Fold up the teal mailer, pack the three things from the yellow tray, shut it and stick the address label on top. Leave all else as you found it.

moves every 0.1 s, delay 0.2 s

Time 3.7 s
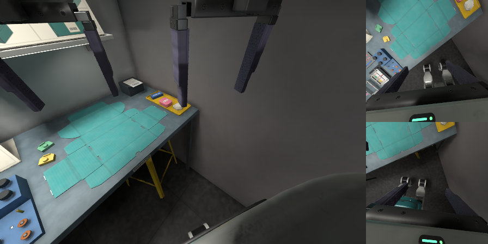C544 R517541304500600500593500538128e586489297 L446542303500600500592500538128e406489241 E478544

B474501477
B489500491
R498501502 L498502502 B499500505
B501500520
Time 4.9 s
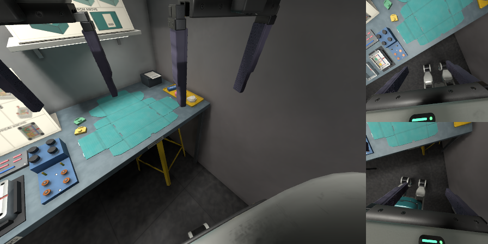C544 R516541304500600500592500538128e591489291 L446543303500600500592500538128e408489243 E478544

B497499559
B498500549
R500500500 B498500536
L500501501 B499500522
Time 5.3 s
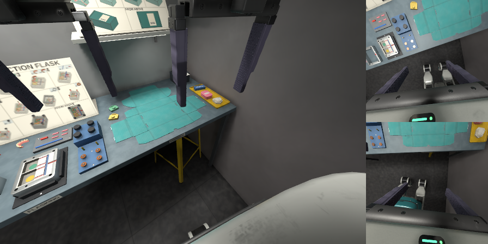C544 R516541304500600500593500538128e590489292 L446542303500600500592500538128e408489241 E478544

B500500509
R502500500 L502500501
hold
hold
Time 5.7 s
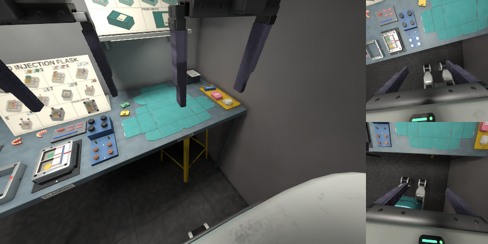C544 R516541304500600500592500538128e589489293 L446543303500600500592500538128e407489240 E478544

hold
hold
hold
R497502498498502501500
R491507493493506505500
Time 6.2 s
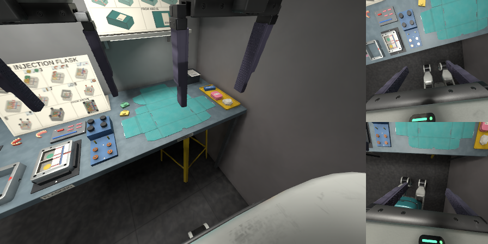C544 R517541304500600500592500538128e589489293 L446543303500600500592500538128e408489240 E478544

R483513488486511509500e504509507
R475516483478518512500e506513510
R466515480471525513500e507518513
R459509481464532514500e509523515
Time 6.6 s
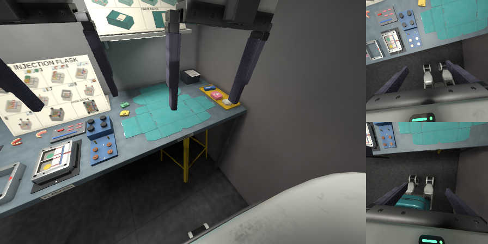C544 R511545300490598486596514525128e590491295 L446543303500600500592500538128e408489240 E478544

R454502488458538514500e512527515
R452495501453544511500e514530514
R453493518448549507500e515532512
R458495539445551504500e516532509
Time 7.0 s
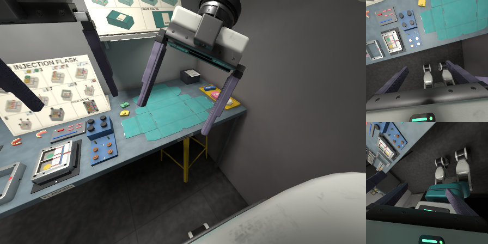C544 R495548294460579453591530472128e593500301 L446543303500600500592500538128e408489240 E478544

R468503557444550501500e516532507
R481516569445548498500e516530504
R494529572448545496500e516528501
R505538568454540496500e514524499
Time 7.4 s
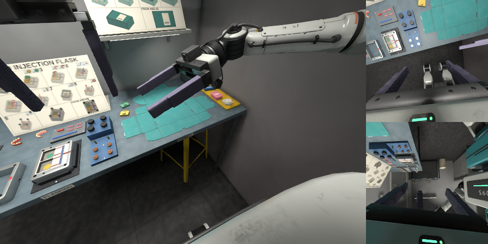C544 R478547309418534454542482411128e599513305 L446542303500600500592500538128e408489240 E478544

R512542557461533496500
R514539543469526496500
R512529528479518497500
R507516514490509498500
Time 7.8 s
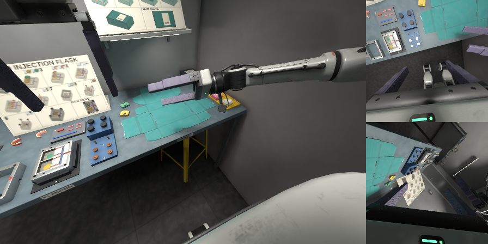C544 R479564339402520494487420442128e604524306 L446543303500600500592500538128e408489240 E478544

R502505505497503499500
R500501501
hold
R500499499501500500500
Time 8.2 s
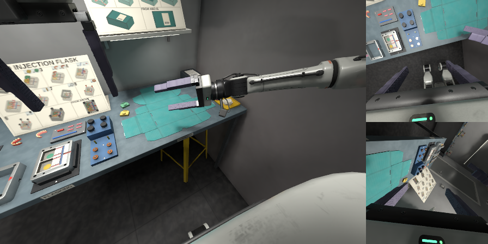C544 R482570345402522504479412457128e606527305 L446543303500600500592500538128e408489240 E478544

R500499501
R499499508498503500500
R498500521494508499500
R498500537490514499500
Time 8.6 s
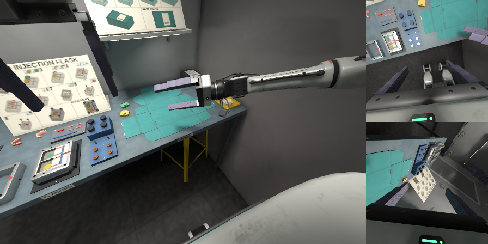C544 R482570346403522504478413456128e606527305 L446543303500600500592500538128e408489240 E478544

R498500553486520500500
R500500567481526500500
R504501575477531502500
R510501579474536504500
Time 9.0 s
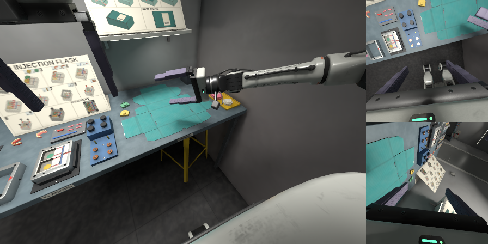C544 R481570364406525523470407479128e603526308 L446543303500600500592500538128e408489240 E478544

R516505579470540507500
R519507573467542510500
R521512561466544512500e469499513
R521516546465544513500e469505513
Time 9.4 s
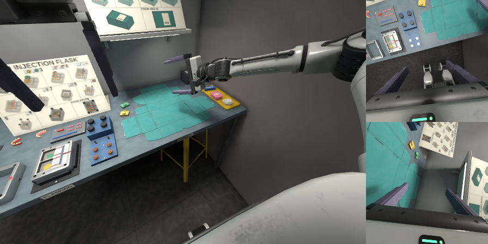C544 R486571398426536557481408534128e592523313 L446543303500600500592500538128e408489240 E478544

R520523530464543515500e468504511
R514525513465541515500
R507525498467539514500
R501525486469535513500
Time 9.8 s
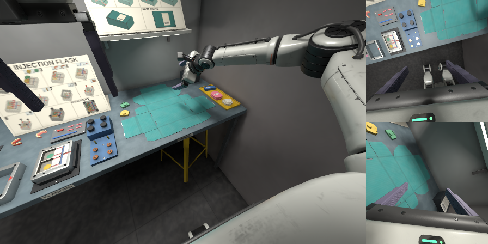C544 R494580415458559569535440573128e578523318 L446543303500600500592500538128e408489240 E478544

R497522478472530511500
R494519474475525508500
R491514474479519506500
R492510478484514505500
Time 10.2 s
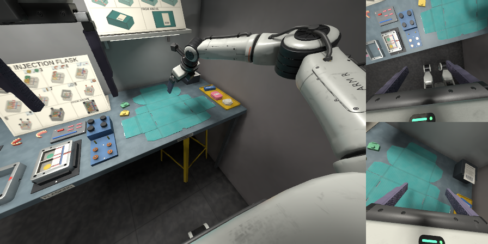C544 R494590408476582552577483562128e565525321 L446543303500600500592500538128e408489240 E478544

R495505485490509503500
R498502493495504501500
R499501498
hold
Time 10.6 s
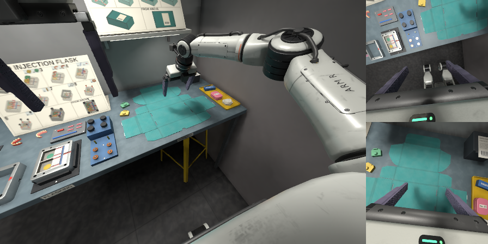C544 R491593400479590538588500547128e559526322 L446543303500600500592500538128e408489240 E478544

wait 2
L501500500
L504502501500500498500
L510506502500499496500
L516510503499498493500
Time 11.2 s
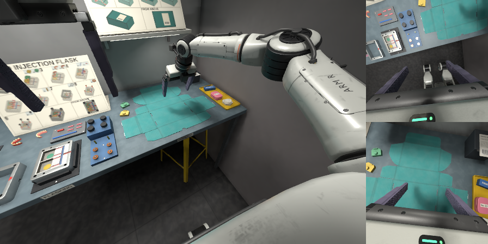C544 R491593400479590538588500547128e558526322 L446543303500600500592500538128e408489240 E478544

L524513505499498490500e499507507
L531516506498497487500e499508508
L538517506497495484500e497511511
L545517505496494482500e496514512
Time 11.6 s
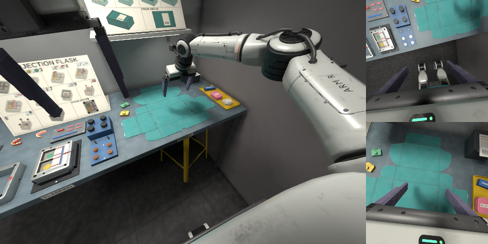C544 R491593400479590538588500547128e558526322 L453546304510599499591491540128e407491242 E478544

L551516505495492479500e495517513
L555514506493489476500e495520514
L558510506491486474500e494522514
L560505507488484473500e494525515
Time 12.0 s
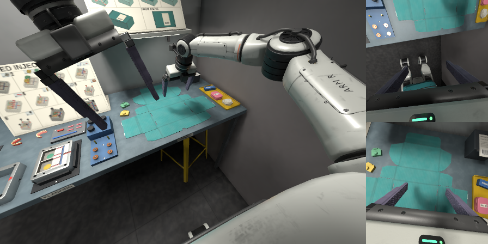C544 R491593400479590538588500547128e558526322 L472554307536593496582470550128e406497248 E478544

L559500510485481471500e495527515
Re499497499 L556497513482478470500e494530515
L551494518478476471500e494533514
L544493524474473471500e496535514
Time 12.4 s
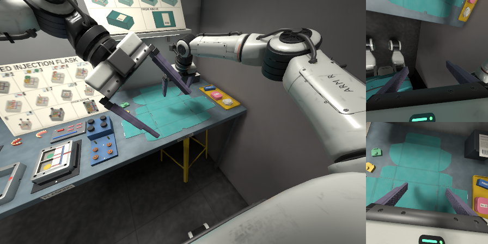C544 R491593400479590538588500547128e558526322 L498557310571570494551454573128e404507254 E478544

L535496530471471472500e496537512
L525503535467470473500e497539511
L516512539463469475500
L507523541460468477500
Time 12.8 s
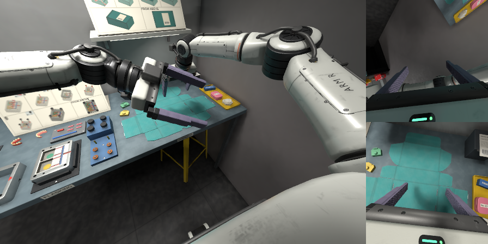C544 R491593400479590538588500547128e558525322 L517555320594534508500477597128e403521260 E478544

L500531540459467480500
L494536538458467483500
L489533536459468485500
L485526534461468486500
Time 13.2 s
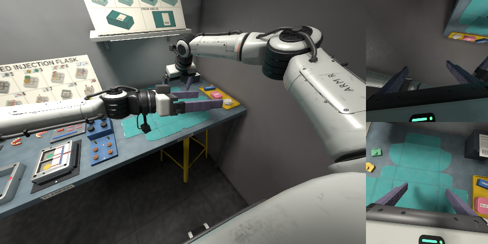C544 R491593400479590538588500547128e558525322 L522564337591516539458540581128e403538264 E478544

L482519532465468486500
Re500500500 L479514528468467487500e512497507
L477511521470467487500e513490507
L476509514473468488500e512488506
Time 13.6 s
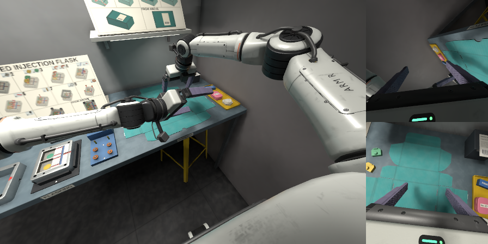C544 R491593400479590538588500547128e558525322 L516575352569529566447583519128e407543267 E478544

L476510507475469489500e513488506
L477511500477469490500e514488506
L477510494480470491500e512490505
L478511489482472492500e513490505
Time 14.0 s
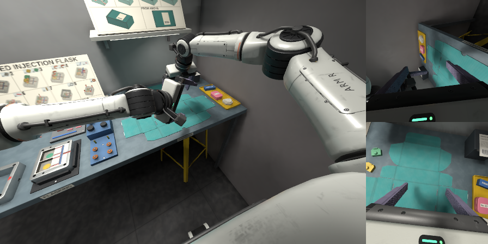C544 R491593400480590538588500547128e558525322 L506580358542550576469587460128e412538270 E478544

L480509487485474494500
L482507485487476495500
L483506484489478496500
L484505484490481498500e508492502
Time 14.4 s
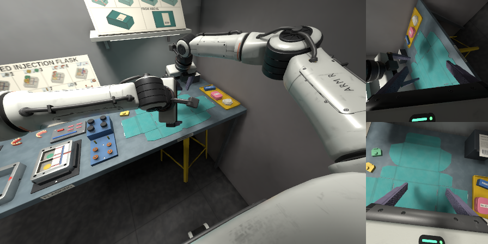C544 R491593400479590538588500547128e558525322 L496584354517567572504573432128e418535272 E478544

L487503485492483499500e509490502
L489501486494486499500
L491501488495489499500
L493501491496492500500
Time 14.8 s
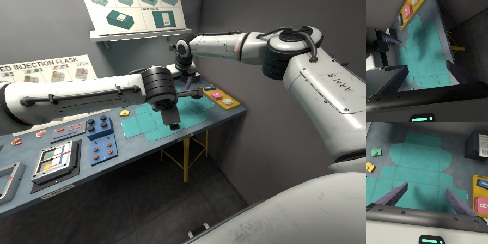C544 R491593400479590538588500547128e558525322 L490586348502576565526563427128e421532273 E478544

L496501495498495501500
L499500498499497500500
hold
L500500500500500500500
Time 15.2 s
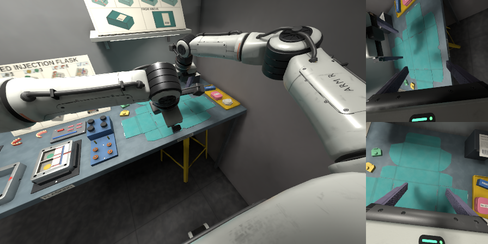C544 R491593400479590538588500547128e558525322 L487587343493580560538558427128e423531273 E478544

hold
hold
R497512505500500500488 L501503497
R495525509500500500471 L502507495500500500494
R493536512 L503511493
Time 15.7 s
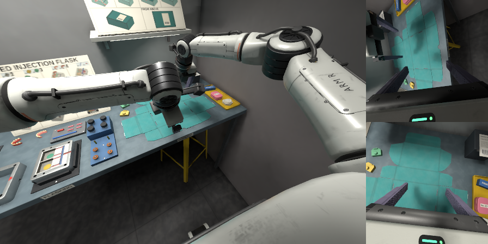C544 R491594400479590538588500547128e558525322 L486587343492580559539557428128e423531273 E478544

R491539514501500500470 L505513491500500500489
R493536512 L506514489
R496529508 L505516489500500500496
R498523504 L506516488
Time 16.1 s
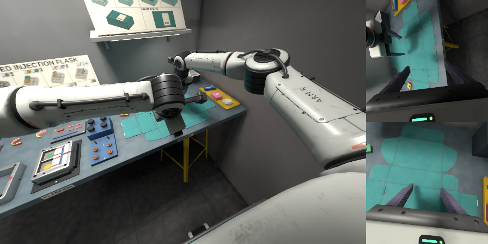C544 R488609405480590538588500548092e550536323 L488592339492580559539557428117e423533273 E478544

R500518500 L506516488500500501495
R504510492499500499500e506497501 L506517488e502504501
R510509482496500497500 L506517489500500500496
R515509474493500496500 L506515490
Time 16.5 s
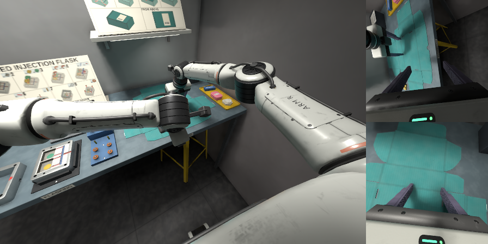C544 R487617407479590539588500547092e546543323 L490598335491580560539558428108e424536274 E478544

R517509470492499495500 L505514490499500500500
R517510469492499495500 L504512492
R517509469492500495500 L504510493500500500496
R518510469491500495500 L503508494500500500500
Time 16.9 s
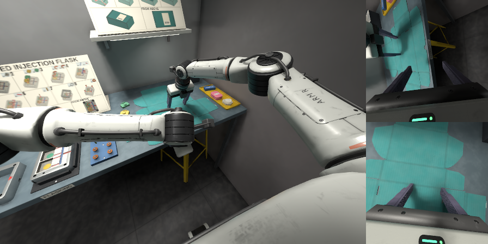C544 R491616399482593533588500547092e553537323 L493604330491580560539558428104e426538275 E478544

R518510470492499495500e515490498 L502507496
R517509471493499496500e514491499
R516509473492500496500
R512509482494500496500
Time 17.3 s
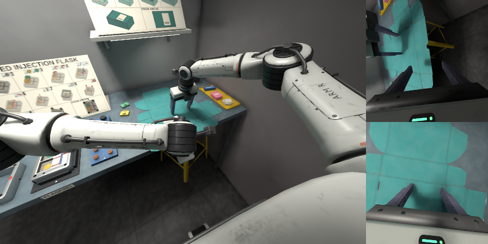C544 R497617388486596525588500548092e561533323 L494608327491580560539558428100e427541275 E478544

R506509490
L500500500
hold
hold
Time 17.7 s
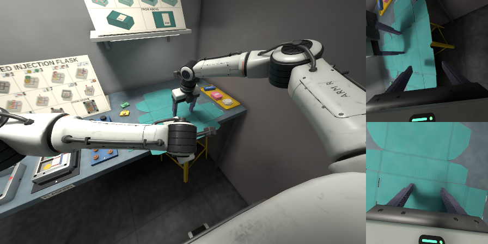C544 R501617382489597521588500548092e564531323 L494609327491580560539558428100e427541275 E478544

R503512496 L497510509
R503515496 L495521518
R503516496 L493526522500501500500
L493525522500501500487
L494516518500501500500
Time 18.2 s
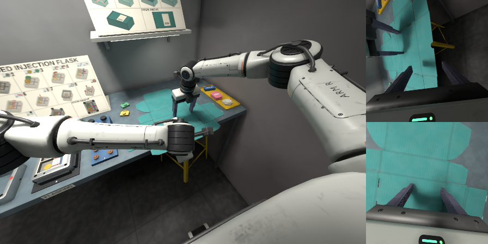C544 R500617382489597520588500548092e564532323 L493613331491580559539558428100e427544276 E478544

L498505512500501500460
L500491504
L502482498500500500460
L498475505501499500474
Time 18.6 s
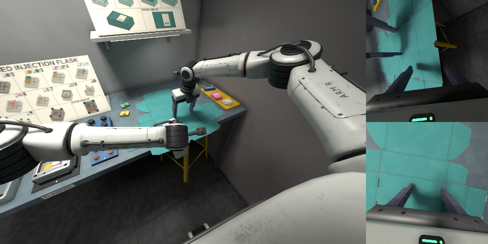C544 R500617382489597520588500548092e564532323 L491619338492580560538558428088e427547276 E478544

L496477511500499499479
L496484511497500498500
L497491508495500497487
L500497502494500496500
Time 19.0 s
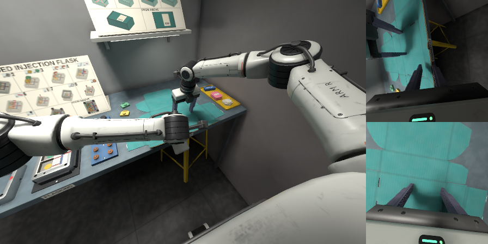C544 R500617382489597521588500547092e564532323 L491611338492580559538557427029e426543276 E478544

L502501498493500496500
Le500498500
hold
hold
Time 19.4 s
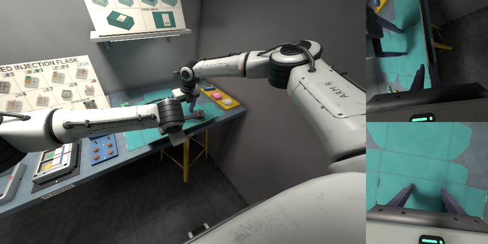C544 R500617382489597520588500547092e564532323 L491609338497586552540548422017e424543275 E478544

L500501501499500500484
hold
hold
hold
